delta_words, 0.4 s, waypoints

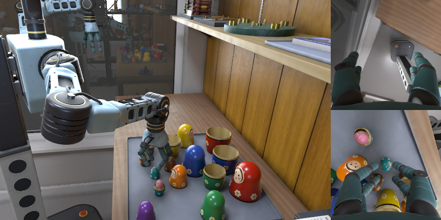R -23 522 704, 0 100 0, -92 0 40, 29, tips 19 -23 131, 19 22 131, -19 22 131, -19 -22 131. L -389 252 1353, 0 100 0, 58 0 -82, 112, tips 19 66 131, 19 -66 131, -19 -66 131, -19 66 131. Base. Camera 588, 1 41 91, 100 -2 0

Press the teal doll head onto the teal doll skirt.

R left 1 down 4 away 1 tipaway 0 close 1t500501500i500500500m500500500r500500500 L right 0 B500500500
